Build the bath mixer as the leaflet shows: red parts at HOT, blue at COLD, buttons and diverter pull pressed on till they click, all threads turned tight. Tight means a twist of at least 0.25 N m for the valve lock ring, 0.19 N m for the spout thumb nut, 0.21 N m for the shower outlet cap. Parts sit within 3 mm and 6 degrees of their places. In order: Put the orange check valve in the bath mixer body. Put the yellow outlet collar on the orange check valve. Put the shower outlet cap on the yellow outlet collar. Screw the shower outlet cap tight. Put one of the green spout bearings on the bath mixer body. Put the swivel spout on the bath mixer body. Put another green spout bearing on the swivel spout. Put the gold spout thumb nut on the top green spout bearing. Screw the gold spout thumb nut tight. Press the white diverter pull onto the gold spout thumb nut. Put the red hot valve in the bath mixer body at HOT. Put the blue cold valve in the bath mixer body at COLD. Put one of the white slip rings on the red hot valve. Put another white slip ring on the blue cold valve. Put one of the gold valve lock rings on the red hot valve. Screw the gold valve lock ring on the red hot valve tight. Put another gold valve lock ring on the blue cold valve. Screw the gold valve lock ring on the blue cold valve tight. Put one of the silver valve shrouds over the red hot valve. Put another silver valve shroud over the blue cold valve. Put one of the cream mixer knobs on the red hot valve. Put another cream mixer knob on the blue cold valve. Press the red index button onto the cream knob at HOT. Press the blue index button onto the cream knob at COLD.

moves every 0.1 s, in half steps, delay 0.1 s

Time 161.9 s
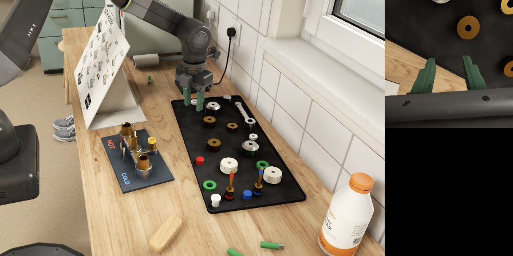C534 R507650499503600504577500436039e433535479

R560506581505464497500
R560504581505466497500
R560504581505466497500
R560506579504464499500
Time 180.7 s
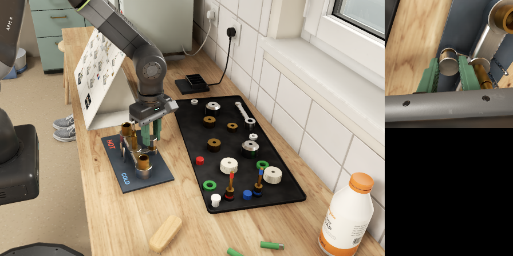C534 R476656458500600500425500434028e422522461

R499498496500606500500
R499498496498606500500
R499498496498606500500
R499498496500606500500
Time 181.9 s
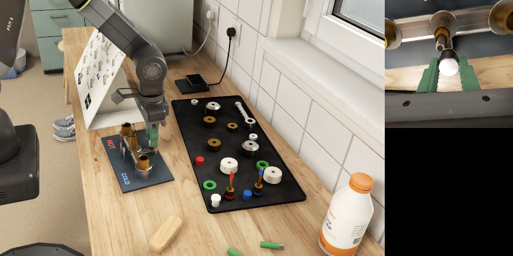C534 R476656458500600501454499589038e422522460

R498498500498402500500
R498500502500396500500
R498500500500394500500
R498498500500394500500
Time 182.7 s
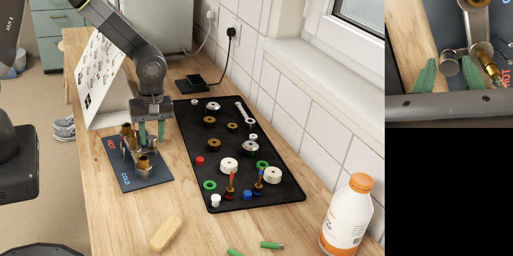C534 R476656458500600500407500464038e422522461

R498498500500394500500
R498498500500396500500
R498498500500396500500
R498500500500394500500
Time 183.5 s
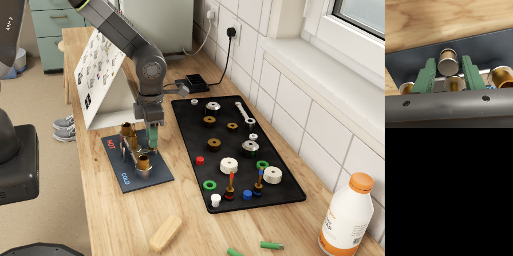C534 R476655458500600500548500412038e422522461

R498500500500394500500
R498498500500396500500
R498498500500396500500
R498498500500394500500
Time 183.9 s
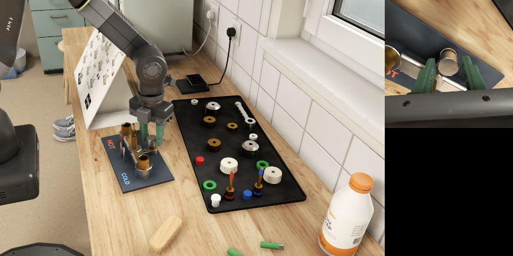C534 R476656458500600500593500463038e422522460

R496500499500394500500
R496500499500402500500
R498498500500438498500
hold
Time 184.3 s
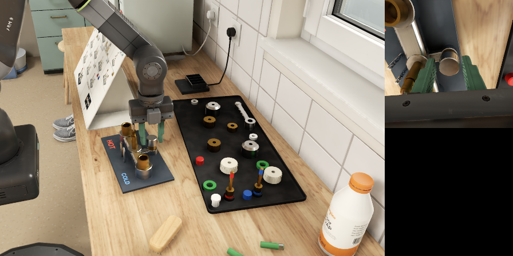C534 R476656458500600500594500535038e422522461

R498498500500498500500
R498500500500500500462
hold
hold
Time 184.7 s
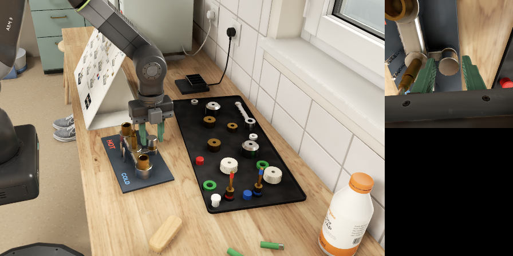C534 R476656458500600500592500539038e422522460

hold
hold
hold
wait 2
R498498500500544500500
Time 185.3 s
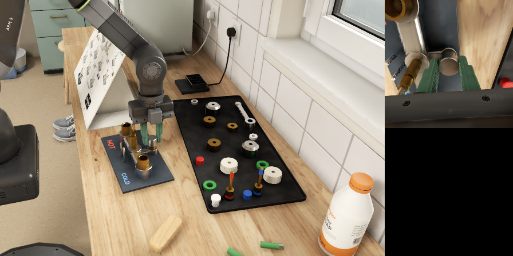C534 R476656458500600500592500539028e422522460

R498498500500588500500
R498498500500604500500
R498498500500606500500
R498498500500606500500
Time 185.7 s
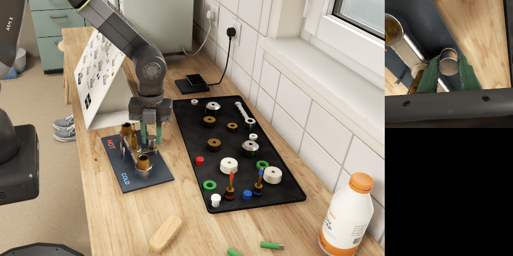C534 R476656458500600500599500488028e422522460

R498498500500606500500
R500498500500606500500
R500498500500606500500
R500498500500606500500
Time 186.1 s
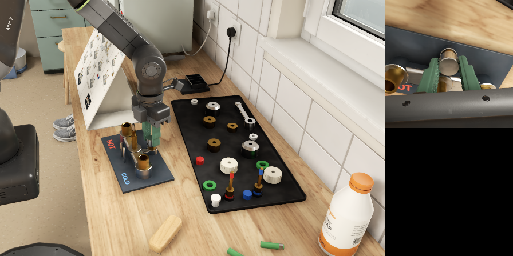C534 R476656458500600500552500415028e422522461

R500496500500606500500
R500496498500606500500
R500496498500606500500
R500496498500606500500
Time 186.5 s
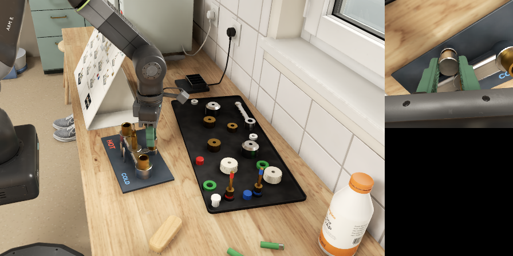C534 R476656458500600500485500401028e422522461

R500496498500606500500
R500496498500606500500
R501496496500606500500
R499496496498604500500
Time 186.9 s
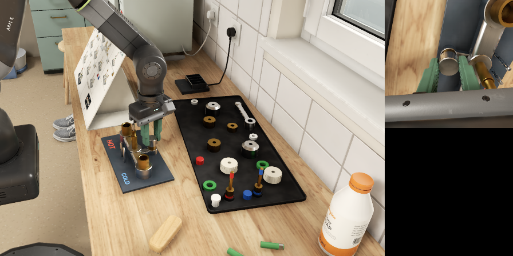C534 R476656458500600500413500450028e422522461

R499496496498604500500
R499496496498606500500
R499496496500606500500
R499496496500606500500
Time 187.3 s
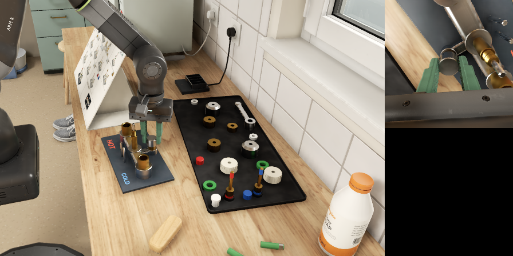C534 R476656458500600500402500517028e422522461

R497496495498606500500
R496496497498606500500
R497496495500592500510
R497496495502552500500
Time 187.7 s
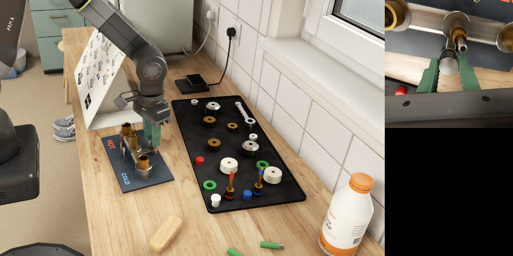C534 R477656458500600500444500583028e422522461

R497496493502512500500
R497496495500462500500
R498498502498420500500
R497500504498398500500
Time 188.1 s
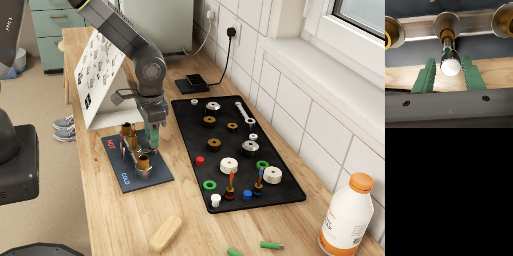C534 R476655457500600501453499588038e422522460

R498500502498392500500
R498498500500390500500
R498498500500390500500
R498498500500390500500
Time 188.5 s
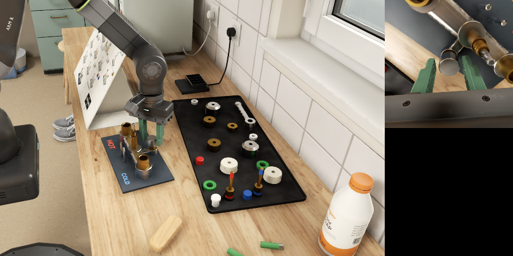C534 R476656458500600500404500529038e422522461

R498498500500390500500
R498498500500390500500
R498500500500390500500
R498500500500390500500
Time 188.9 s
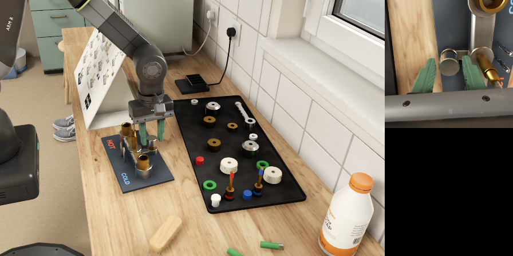C534 R476655458500600500414500448038e422522461

R498498500500392500500
R498498500500392500500
R498498500500390500500
R498500500500390500500
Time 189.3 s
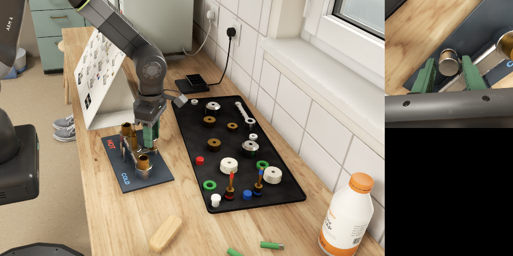C534 R476656458500600500479500402038e422522461

R498498500500390500500
R496498499500390500500
R498498500500390500500
R498500500500390500500
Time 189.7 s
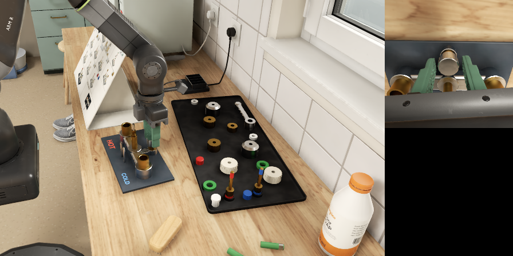C534 R476656458500600500559500419038e422522461

R498500500500390500500
R498498500500390500500
R498498500500390500500
R498498500500392500500
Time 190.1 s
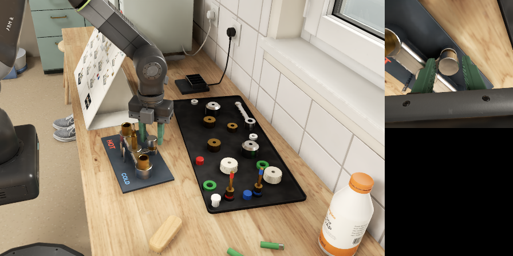C534 R476656458500600500600500499038e422522461

R498498500500392498500
R498498500500390498500
R496500499500398500500
R498500500500436500500
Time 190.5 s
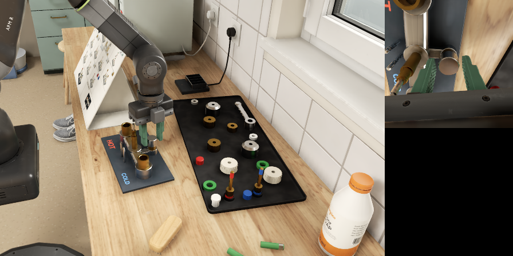C534 R476655458500600500576500565038e422522461

R498498500500476500500
R498498500
R498498500500502500462
hold
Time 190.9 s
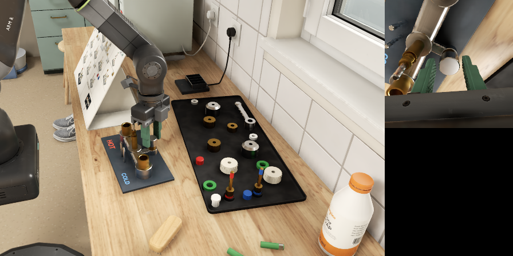C534 R476656458500600500554500584038e422522461

hold
hold
hold
hold
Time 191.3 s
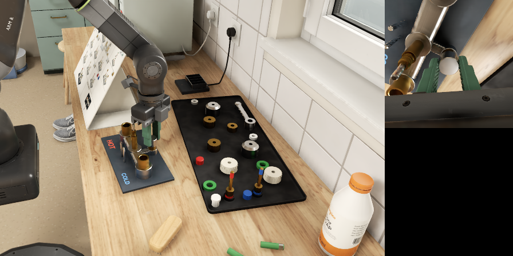C534 R476656458500600500554500584028e422522461

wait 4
R496500499
hold
hold
R496500499500544500500
R496500499500588500500
R496500499500604500500
R496498499500606500500
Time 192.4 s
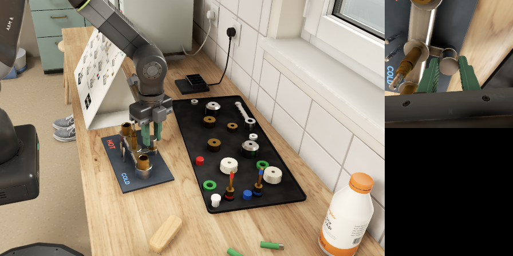C534 R476656458500600500578500563028e422522461

R496498499500606500500
R496498499500606500500
R496498499500606500500
R496498499500606500500
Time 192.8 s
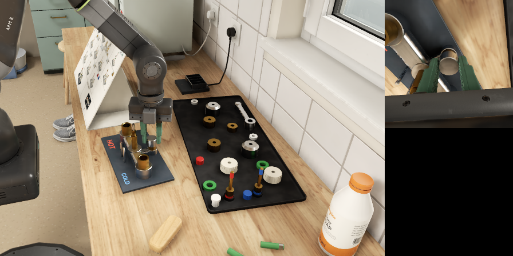C534 R476656458500600500598500478028e421522460

R496498499500608500500
R498498500500608500500
R498498500500606500500
R498498498500606500500
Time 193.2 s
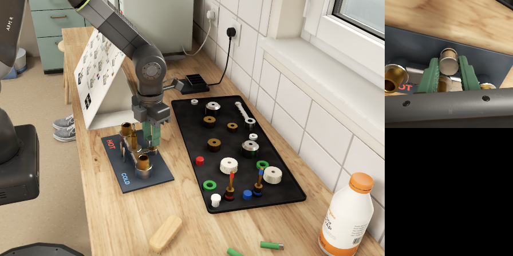C534 R476656458500600500560500420028e421522460

R498498498500606500500
R498498498500606500500
R498498498500604500500
R498498498500604500500
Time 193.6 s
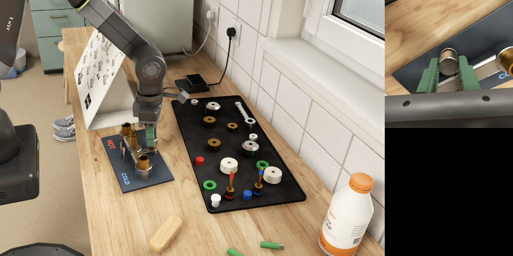C534 R476656458500600500485500401028e421522461

R498498498500606500500
R498498498500606500500
R496498497500606500500
R496498497500606500500
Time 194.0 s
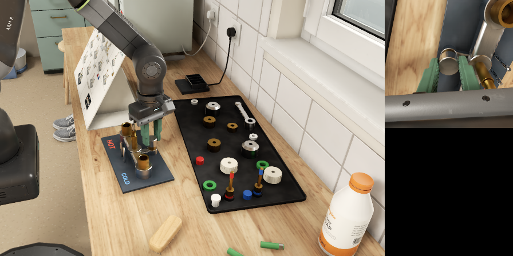C534 R476656458500600500419500441028e421522461

R497498495500606500500
R497498495500606500500
R497498495500606500500
R496498497500598500500
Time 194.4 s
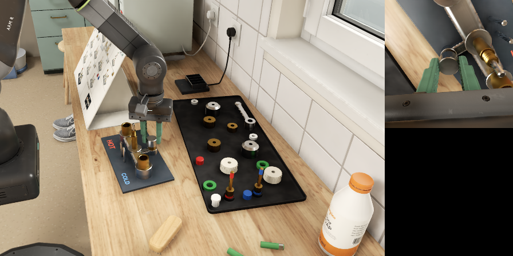C534 R476656458500600500401500517028e422522461

R496496497500562500500
hold
hold
hold
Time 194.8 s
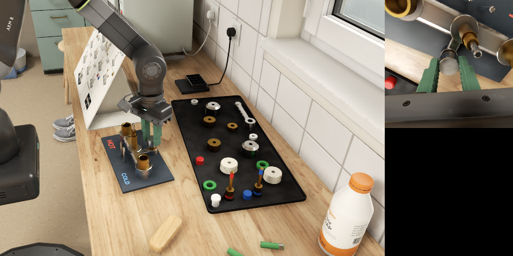C534 R476656458500600500420500560028e421522461

R496496497500502502511
hold
R496496497500500500500
hold
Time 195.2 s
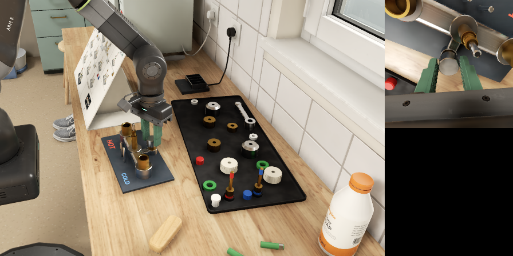C534 R476656458500600500420500561039e421522460

hold
hold
R498490500
R498472500
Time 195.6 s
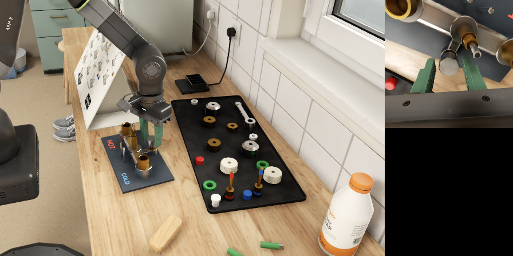C534 R476655458500600500420500560039e421522460

R508460491500504500500
R526456478500514500500
R549470459500526500505
R568492444500534500500
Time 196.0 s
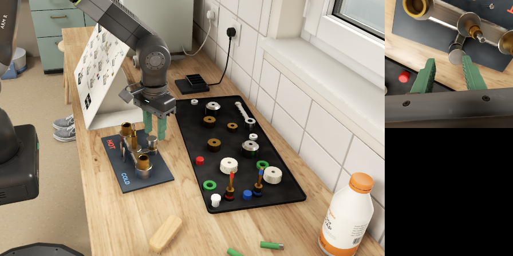C534 R480647455500600500425500566039e418520458

R577510438500538500500
R581514436500540500500
R580514434498540500500
R580514434498540500500
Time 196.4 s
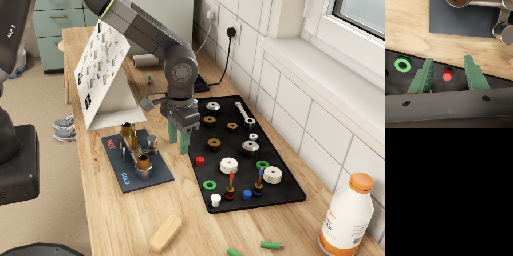C534 R498649441499600501447499585044e429526453

R575516439500538498500
R565516448500534498500
R547518461498524500500
R528524476498514500500
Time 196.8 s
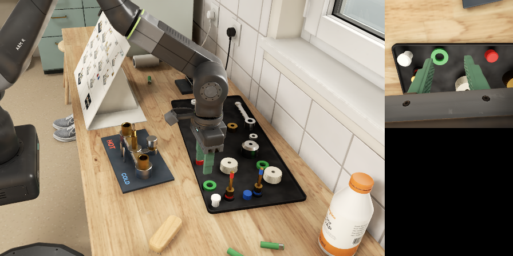C534 R513653428499600501472499596044e441536446

R512520490498508498500
R503508496
R498500502
hold
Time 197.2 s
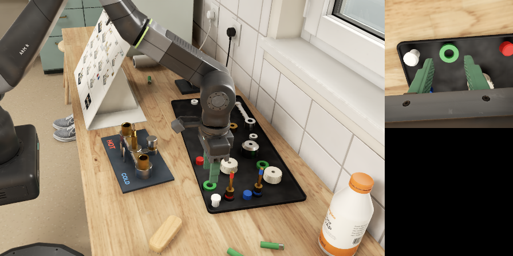C534 R516656426500600500477500597044e446540444

hold
hold
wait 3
R500514502
R500532500
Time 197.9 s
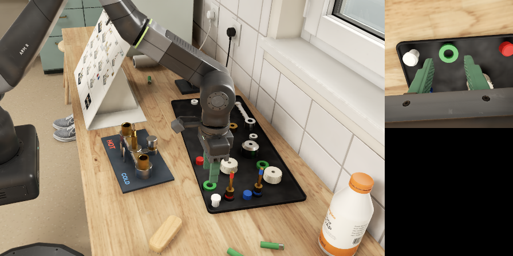C534 R516657426500600500477500597044e446540445

R500540500
R498536500
R498526502
R496516501
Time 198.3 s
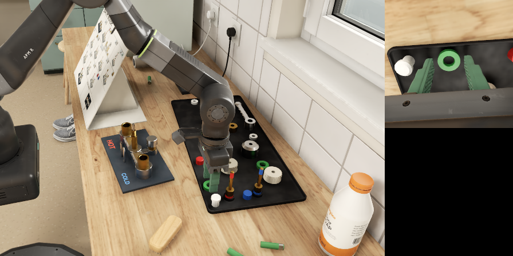C534 R517665426500600500477500597044e450544444

hold
hold
R500498502500500500460
R500498502500500500460
